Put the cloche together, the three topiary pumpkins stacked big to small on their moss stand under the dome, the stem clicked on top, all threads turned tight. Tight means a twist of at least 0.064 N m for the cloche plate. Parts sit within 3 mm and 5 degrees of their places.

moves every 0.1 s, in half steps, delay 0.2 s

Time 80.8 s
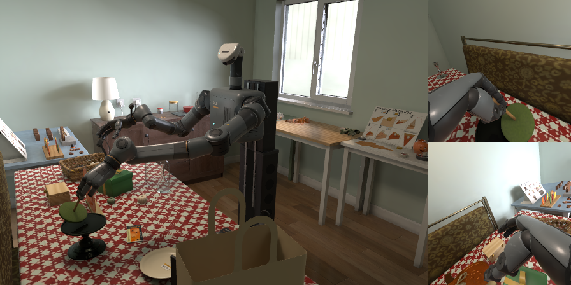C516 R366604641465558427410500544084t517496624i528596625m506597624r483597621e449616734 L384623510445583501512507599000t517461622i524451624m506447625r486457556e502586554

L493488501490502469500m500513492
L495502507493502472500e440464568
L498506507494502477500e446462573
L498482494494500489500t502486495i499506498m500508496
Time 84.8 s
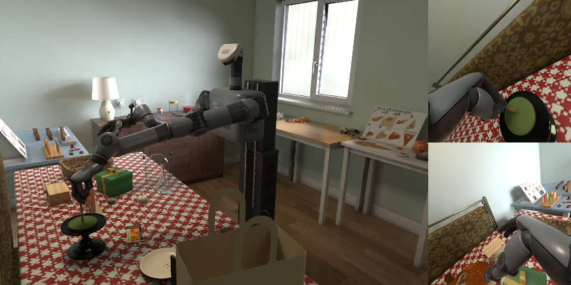C516 R366604641465558426410500544084t517496624i528596625m506597624r483597621e449616734 L384629512500599486565510575000t514456621i524452624m506450625r486457556e482574575

L505500506e517494470
L504500505500500500500e510502481
L500502503
L500502500
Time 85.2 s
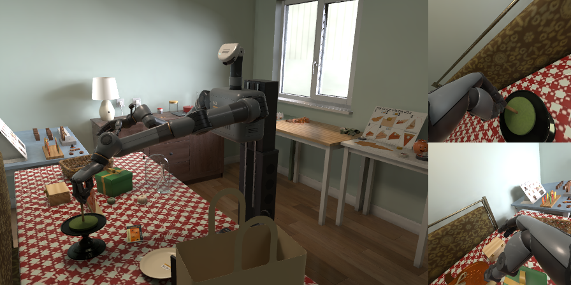C516 R366604641465558427410500543084t517496624i528596625m506597624r483597621e449616734 L385629512500599487565510575000t514456621i524452624m506450625r486457556e485571569

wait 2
Lt504488495i499509496
Lt504496498i500502499m500502497r500501502
Lt503510501i501488501m500490499r500501505
Lt502519502i502479500m500484500r500503508
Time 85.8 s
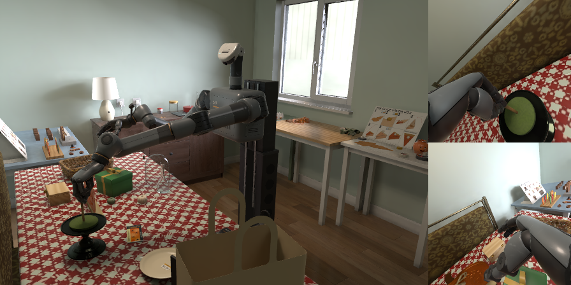C516 R366604641465558427410500544084t517496624i528596625m506597624r483597621e449616734 L385629513500599486565510575000t514456621i524452624m506450625r486457556e486571568

Lt502520503i502479501m500485500r500501506
Li502482500m500485500r500501505
Li501488499m500490499r500501504
Li501492499m500492499r500501503
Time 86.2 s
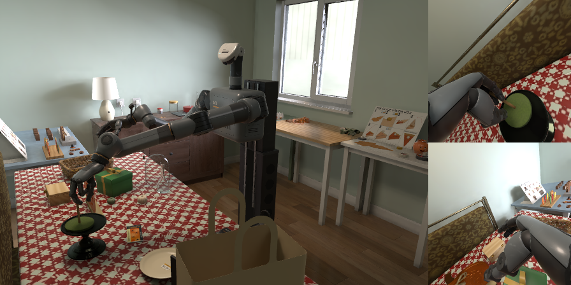C516 R365604641465558427410500544084t517496624i528596625m506597624r483597621e449616734 L385629513500599486565510575023t516473623i525433625m506433625r487459564e486572568

hold
Li500498500m500499500
Li500501501m500502501
Li500502501m500504501
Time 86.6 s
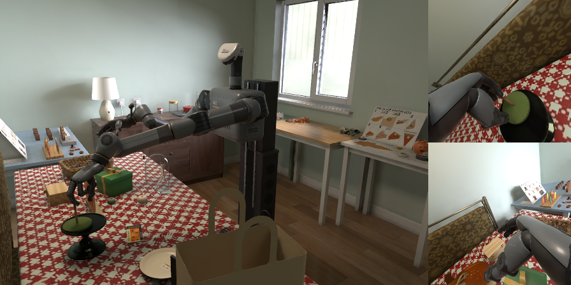C516 R365604641465558427410500544084t517496624i528596625m506597624r483597621e449616734 L385629513500599486565510575036t516476624i526424624m506424624r487460567e486572568

Li500503501m500504501
Li500503500m500504500
Li500503500m500504500
Li500503500
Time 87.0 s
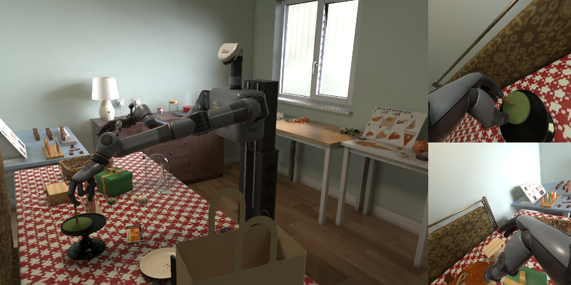C516 R365604641465558427410500544084t517496624i528596625m506597624r483597621e449616734 L385629513500599486565510575033t516477624i526427625m506427625r487460567e486572568

Lm500503499
hold
L500500500i500501500
Lm500501500
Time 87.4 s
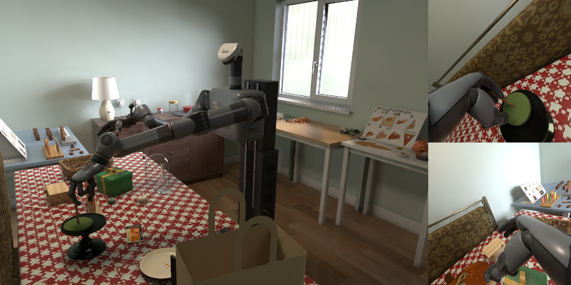C516 R365604641465558427410500544084t517496624i528596625m506597624r483597621e449616734 L385629513500599486565510575030t516477624i526430625m506430625r487460567e486572568

hold
hold
L503498503
L507498505i500499500
L509498508
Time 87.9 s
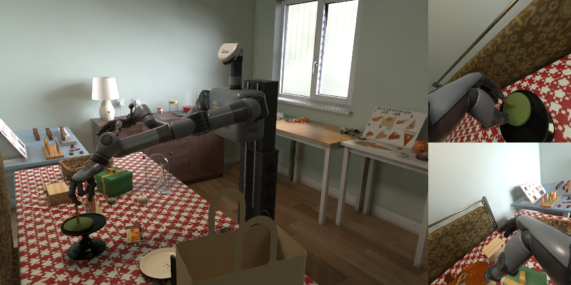C516 R365604641465558427410500544084t517496624i528596625m506597624r483597621e449616734 L385629513500599486565510575029t516476624i526431625m506431624r487460567e486572569

L512498511
L513498513m500499500
L515498511
L510500509
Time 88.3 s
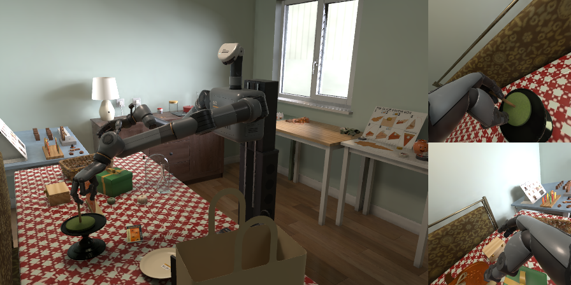C516 R365604641465558426410500543084t517496624i528596625m506597624r483597621e449616734 L386629514500599486565510575029t516476624i526430625m506431624r487460567e489569562

L506500508
hold
Lm500501500
hold
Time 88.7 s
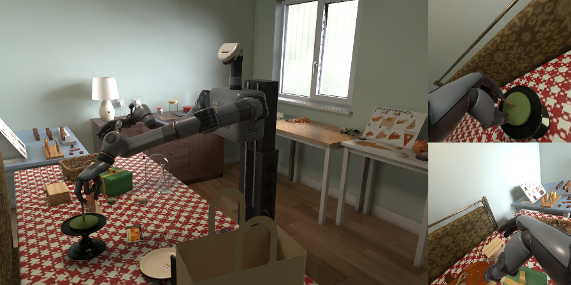C516 R366604641465558427410500543084t517496624i528596625m506597624r483597621e449616734 L388629517500599486565510575030t516476624i526430625m506430625r487460567e493567558

hold
Li501493501
Li501492501
Li501492501
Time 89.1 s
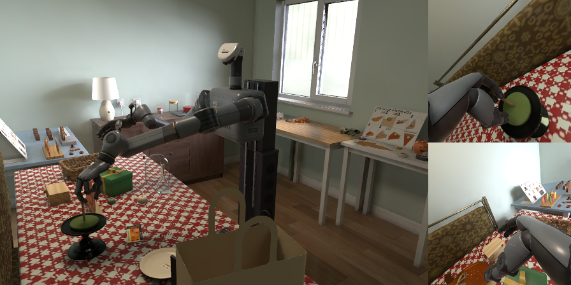C516 R365604641465558427410500544084t517496624i528596625m506597624r483597621e449616734 L388629517500599486565510575030t516476624i526430625m506430625r487460567e493567558

Li501492501
Li501492501
Li501492501
Li501492500
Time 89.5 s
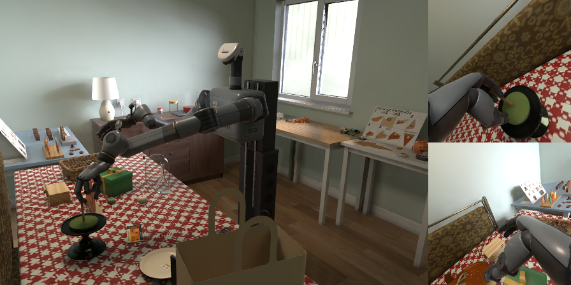C516 R365604641465558427410500544084t517496624i528596625m506597624r483597621e449616734 L388629517500599486565510575033t516476624i526424626m506429625r487460567e493567558

Li501492500
Li501492500
Li501492499
Li501492499
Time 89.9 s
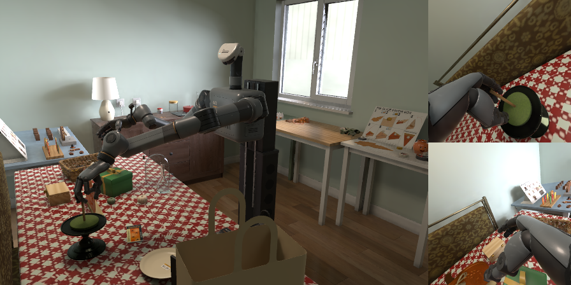C516 R365604641465558427410500544084t517496624i528596625m506597624r483597621e449616734 L388629517500599486565510575038t516476624i527414626m506430625r487460567e493567558

Li501492499
L502500499
L505494496
L508488494
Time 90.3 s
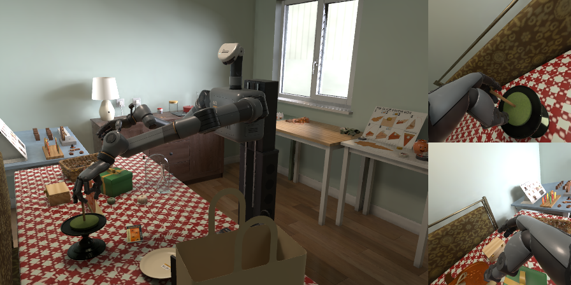C516 R365604641465558427410500544084t517496624i528596625m506597624r483597621e449616734 L389629517500599486565510575043t516477624i528403625m506430625r487460567e493567558

L505474496i500499500
L502460499
L500446500
L500440500i500498499e505466496
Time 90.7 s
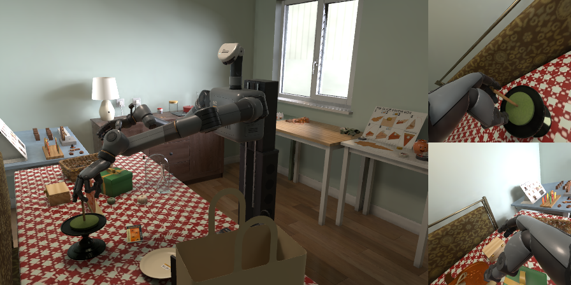C516 R365604641465558427410500544084t517496624i528596625m506597624r483597621e449616734 L389626516500599486565510575045t516477624i528400625m506430625r487460567e494565557

L500446500e502466499
L502460499
L501480502i500502500
L500492500
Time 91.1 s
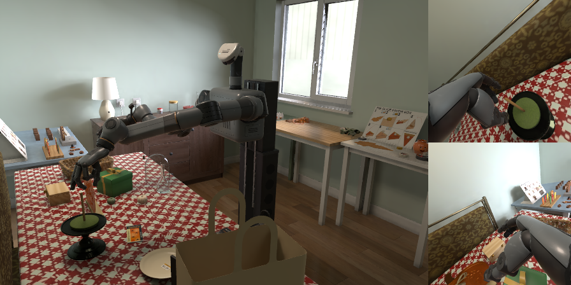C516 R365604641465558427410500544084t517496624i528596625m506597624r483597621e449616734 L389614516500599486565511575045t516476624i529399625m506430625r487460567e495558555

hold
hold
hold
Lt500504500i500499500m500504498
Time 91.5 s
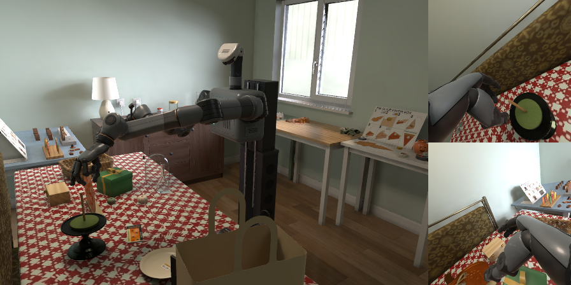C516 R365604641465558427410500544084t517496624i528596625m506597624r483597621e449616734 L390612516500599486565510575044t516477624i528401625m506430625r487460567e495557555

Lt500515502i500497500m500516487
Lt500527500i500495499m500523470
Lt501531498i501495499m500520460
Lt501523496m500509468
Lm500501481
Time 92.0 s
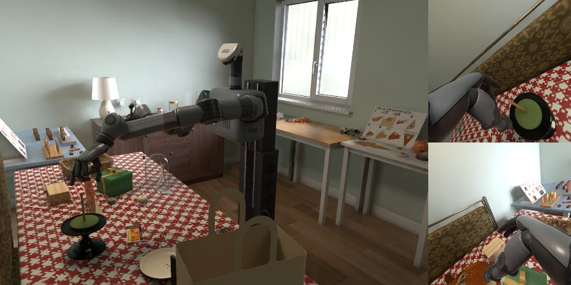C516 R365604641465558427410500544084t517496624i528596625m506597624r483597621e449616734 L390612516500599486565510575054t516495625i529397624m506450604r487460567e495557555

Lm500501491
Lm500501495
Lt500501500
hold
